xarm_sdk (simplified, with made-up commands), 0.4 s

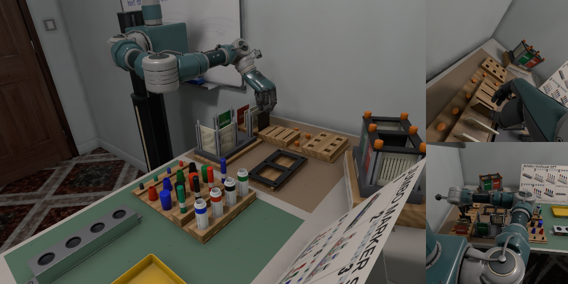R 519 94 111, 1 1 -100, 100 1 1, 15, tips 15 32 125, 24 61 125, 7 62 125, -10 40 66, -22 39 59. Base. Camera 1071 -715 490, -64 62 -46, 72 69 -8
arm.set_servo_cartesian([518.5, 93.6, 111.2, 179.4, -0.5, 90.4])
arm.set_gripper_position(130)
arm.move_thumb(15.1, 31.8, 124.6)
arm.move_index(23.8, 61.4, 125.5)
arm.move_middle(6.5, 61.7, 125.3)
arm.move_ring(-10.0, 39.8, 66.2)
arm.move_little(-21.5, 38.5, 59.1)
base.move(0.0, 0.0, 0.0)

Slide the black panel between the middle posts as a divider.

arm.set_servo_cartesian([511.8, 95.6, 100.4, 179.7, -0.1, 91.0])
arm.set_gripper_position(131)
arm.move_thumb(15.2, 31.7, 124.7)
arm.move_index(23.8, 61.5, 125.5)
arm.move_middle(6.5, 61.8, 125.3)
arm.move_ring(-10.0, 39.7, 66.3)
arm.move_little(-21.3, 38.5, 58.9)
